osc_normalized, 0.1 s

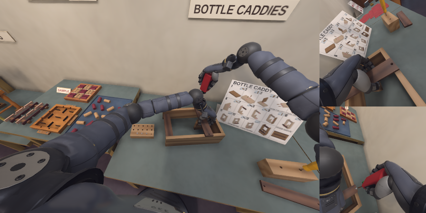R 678 -47 300, 0 1 -100, 49 87 1, 36, tips 16 21 124, 21 73 125, 4 71 125, -13 69 121, -27 68 109. L 559 -106 113, -8 0 -100, -38 92 3, 44, tips 15 -16 124, 21 -76 126, 4 -76 126, -13 -75 122, -28 -70 109. Base. Head 20 47. Camera 126 27 653, 64 23 -73, 34 -94 0

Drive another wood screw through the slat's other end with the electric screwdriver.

[0.000, 0.000, 0.000, 0.000, 0.000, 0.000, 0.56, 0.000, 0.000, 0.000, 0.000, 0.000, 0.000, 0.000, 0.000, 0.000, 0.000, 0.000, 0.000, 0.000, 0.000, 0.000, 0.000, 0.000, 0.000, 0.000, 0.000, 0.000, -0.15, 0.000, 0.031, 0.000, 0.000, -0.033, 0.000, 0.000, -0.033, 0.000, 0.000, -0.025, -0.001, 0.000, -0.052, 0.000, 0.000, 0.000, 0.000, 0.000, 0.000]
